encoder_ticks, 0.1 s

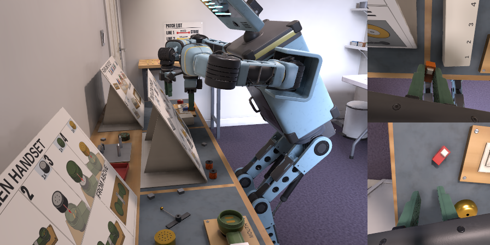R joints 136 55 -106 110 -82 84 36, 486 -274 56, 0 1 -100, -31 95 1, 30. L joints 131 34 -90 119 100 -92 74, 415 112 94, 0 1 -100, -20 -98 -1, 15. Torso joints 358. Base. Camera 578 1295 460, -10 -93 -34, -99 12 -3
3601,2669,845,3305,1116,3005,2458,30,3536,2436,1027,3407,3187,1006,2888,15,358,0,0,2048

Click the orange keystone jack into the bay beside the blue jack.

3591,2670,853,3305,1112,3008,2458,30,3534,2301,1025,3327,3184,1023,2987,0,359,0,0,2048
